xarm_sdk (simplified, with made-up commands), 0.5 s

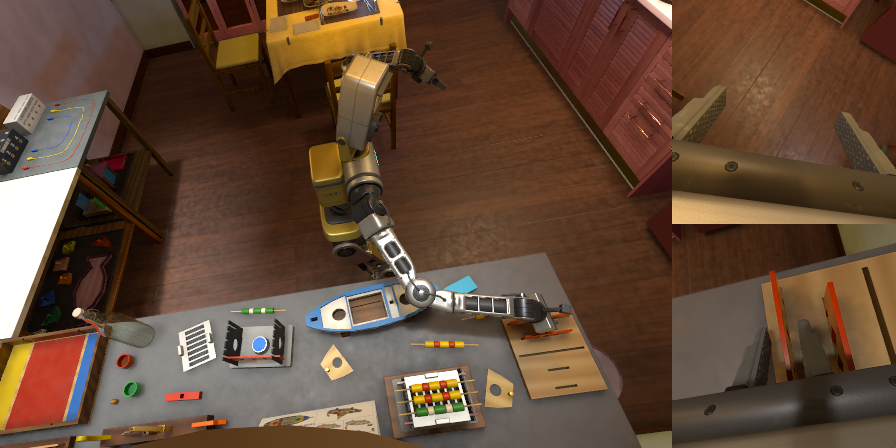R 569 -576 50, 67 0 -75, 0 -100 0, 28. L 426 378 285, 64 24 -73, 34 -94 0, 110. Base. Camera 10 -819 1226, -7 53 -85, 98 -11 -15
right.set_servo_cartesian([568.7, -576.5, 50.3, 179.7, -41.8, 0.1])
right.set_gripper_position(219)
left.set_servo_cartesian([425.7, 378.4, 284.8, -179.8, -43.0, 19.9])
left.set_gripper_position(850)
base.move(0.0, 0.0, 0.0)

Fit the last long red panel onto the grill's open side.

right.set_servo_cartesian([571.7, -576.9, 42.7, 179.6, -41.9, -0.3])
right.set_gripper_position(3)
left.set_servo_cartesian([425.5, 378.4, 284.9, -179.8, -43.0, 19.9])
